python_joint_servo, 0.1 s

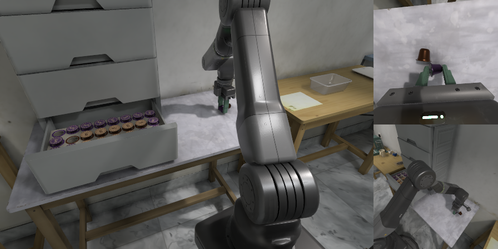R joints 19 52 71 -1 57 -103, 590 -256 22, 0 -2 -100, -100 9 0, 34. Torso joints 324. Base. Camera -117 287 536, 74 -37 -57, -45 -89 -1
arm.servo_j([0.332, 0.899, 1.242, -0.020, 0.996, -1.798])
arm.gripper.move(0.034)
torso.move(0.324)
base.move(0.000, 0.000, 0.000)

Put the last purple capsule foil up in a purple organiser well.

arm.gripper.move(0.031)
